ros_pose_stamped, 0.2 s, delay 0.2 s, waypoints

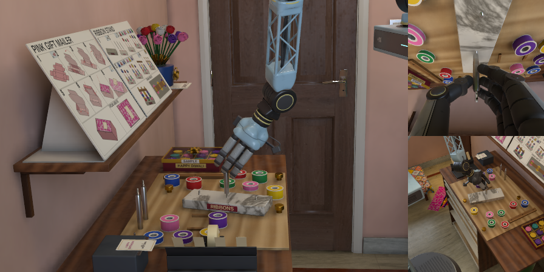R 669 24 147, 56 -19 -81, 36 93 3, 11, tips 0 -18 176, 30 11 177, 0 17 179, -30 11 177. Camera 799 1703 680, -3 -97 -25, -100 5 -4
pose: {position: {x: 0.6693, y: 0.0235, z: 0.1465}, orientation: {x: 0.181, y: 0.934, z: -0.041, w: 0.305}}
gripper: {position: 0.0112}
thumb: {thumb_x: 0.0000, thumb_y: -0.0178, thumb_z: 0.1763}
index: {index_x: 0.0303, index_y: 0.0111, index_z: 0.1772}
middle: {middle_x: 0.0000, middle_y: 0.0167, middle_z: 0.1788}
ring: {ring_x: -0.0303, ring_y: 0.0109, ring_z: 0.1772}

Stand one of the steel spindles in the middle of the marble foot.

pose: {position: {x: 0.6688, y: 0.0236, z: 0.1418}, orientation: {x: 0.180, y: 0.935, z: -0.042, w: 0.304}}
gripper: {position: 0.0000}
thumb: {thumb_x: 0.0000, thumb_y: -0.0133, thumb_z: 0.1747}
middle: {middle_x: 0.0000, middle_y: 0.0101, middle_z: 0.1762}
ring: {ring_x: -0.0303, ring_y: 0.0104, ring_z: 0.1774}
